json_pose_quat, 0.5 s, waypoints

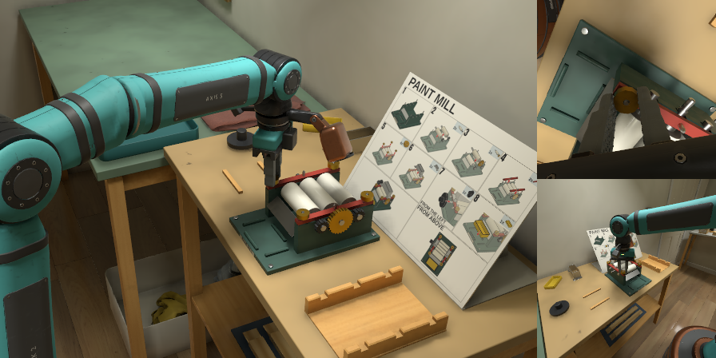R 555 365 109, 0 0 -100, 55 84 0, 23. Camera 280 -737 844, 20 81 -55, 97 -23 1
{"arm": {"position": [0.555, 0.365, 0.109], "rotation": [0.000, 0.285, 0.959, 0.001], "gripper": 0.023}}

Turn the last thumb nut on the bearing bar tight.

{"arm": {"position": [0.555, 0.365, 0.108], "rotation": [0.001, 0.745, 0.667, 0.000], "gripper": 0.000}}
